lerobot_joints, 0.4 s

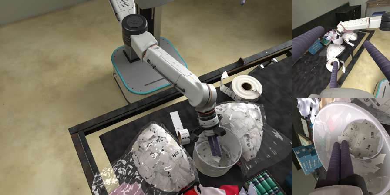R joints 86 13 91 31 60 56 35, 978 -197 85, 64 3 -77, -34 -88 -32, 8. L joints 133 86 72 141 84 30 10, 513 135 400, 66 -73 -20, -75 -67 -2, 116. Torso joints 602. Camera 1245 -632 1076, -51 25 -82, 44 90 0
{"right_j1.pos": 86.3, "right_j2.pos": 13.1, "right_j3.pos": 90.7, "right_j4.pos": 30.8, "right_j5.pos": 60.4, "right_j6.pos": 56.4, "right_j7.pos": 35.4, "right_grip.pos": 7, "left_j1.pos": 133.0, "left_j2.pos": 86.4, "left_j3.pos": 71.9, "left_j4.pos": 141.0, "left_j5.pos": 83.9, "left_j6.pos": 30.4, "left_j7.pos": 10.3, "left_grip.pos": 100, "t1.pos": 601.9}

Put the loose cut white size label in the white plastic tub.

{"right_j1.pos": 86.3, "right_j2.pos": 12.7, "right_j3.pos": 90.8, "right_j4.pos": 30.1, "right_j5.pos": 60.6, "right_j6.pos": 56.5, "right_j7.pos": 35.0, "right_grip.pos": 42, "left_j1.pos": 133.0, "left_j2.pos": 86.4, "left_j3.pos": 71.9, "left_j4.pos": 141.0, "left_j5.pos": 83.9, "left_j6.pos": 30.4, "left_j7.pos": 10.4, "left_grip.pos": 100, "t1.pos": 601.9}
